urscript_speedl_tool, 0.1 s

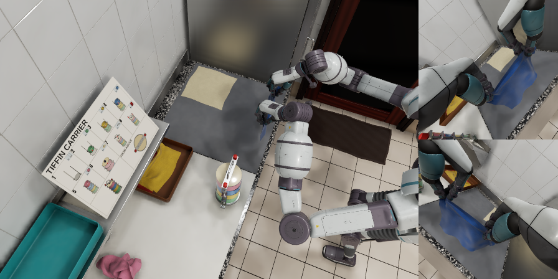R 323 1276 1023, -9 100 3, -99 -9 12, 0, tips 23 48 155, 30 68 156, 6 65 155. L 257 1280 865, -10 99 5, 72 10 -68, 0, tips 21 -48 153, 31 -64 155, 6 -62 155. Base. Camera 1519, 0 86 51, 100 0 0

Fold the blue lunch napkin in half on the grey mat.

speedl(in_tool([0.016, 0.003, 0.000, 0.00, 0.00, 0.00]), a=5) # right
rq_move(255) # right
set_thumb([0.000, 0.000, 0.000]) # right
set_index([0.000, 0.000, 0.000]) # right
set_middle([0.000, 0.000, 0.000]) # right
speedl(in_tool([0.010, -0.002, -0.003, 0.01, 0.02, 0.00]), a=5) # left
rq_move(255) # left
set_thumb([0.000, 0.000, 0.000]) # left
set_index([0.000, 0.000, 0.000]) # left
set_middle([0.000, 0.000, 0.000]) # left
set_base([0.000, 0.000, 0.00])
